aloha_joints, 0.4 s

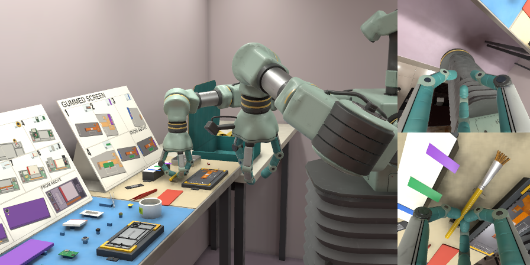R joints 96 35 -98 72 -118 106 14, 602 -256 7, 0 0 -100, -98 19 0, 5, tips 0 -14 132, 6 6 130, -6 6 131. L joints 111 57 -82 120 -97 112 -16, 380 215 165, 0 -26 -97, 68 -71 19, 30, tips 0 23 147, 20 -12 146, -20 -11 146. Torso joints 250. Camera 416 1206 458, 8 -98 -20, -100 -8 -1
[1.939, 1.002, -1.435, 2.099, -1.701, 1.954, -0.285, 0.21, 0.000, 0.023, 0.147, 0.020, -0.012, 0.146, -0.020, -0.011, 0.146, 1.676, 0.603, -1.702, 1.252, -2.053, 1.847, 0.252, 0.03, 0.000, -0.014, 0.132, 0.006, 0.006, 0.130, -0.006, 0.006, 0.131, 0.250]

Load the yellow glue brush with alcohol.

[1.939, 1.002, -1.435, 2.099, -1.701, 1.954, -0.285, 0.21, 0.000, 0.023, 0.146, 0.020, -0.012, 0.146, -0.020, -0.011, 0.146, 1.744, 0.586, -1.701, 1.243, -2.032, 1.904, 0.230, 0.00, 0.000, -0.002, 0.124, -0.006, -0.003, 0.119, 0.006, -0.003, 0.120, 0.250]
